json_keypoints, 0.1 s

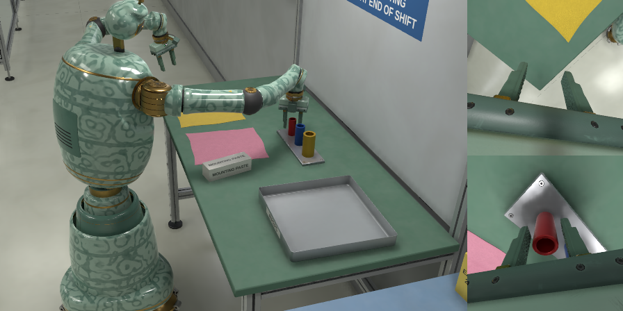R 654 -365 53, 0 0 -100, 56 -83 0, 46. L 498 243 171, 21 -1 -98, -98 0 -21, 52. Base. Camera -818 -1651 1048, 58 64 -50, 74 -67 0
{"right": {"points": [654.2, -365.3, 173.2, 635.3, -338.1, 53.2, 672.0, -392.6, 53.1]}, "left": {"points": [472.6, 243.7, 288.2, 462.5, 242.9, 163.4, 532.7, 242.9, 178.4]}, "base": [0.0, 0.0, 0.000]}

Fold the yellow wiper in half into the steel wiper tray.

{"right": {"points": [654.8, -365.4, 176.5, 635.9, -338.1, 56.5, 672.6, -392.7, 56.4]}, "left": {"points": [472.4, 244.0, 288.4, 462.4, 243.2, 163.5, 532.6, 243.1, 178.5]}}
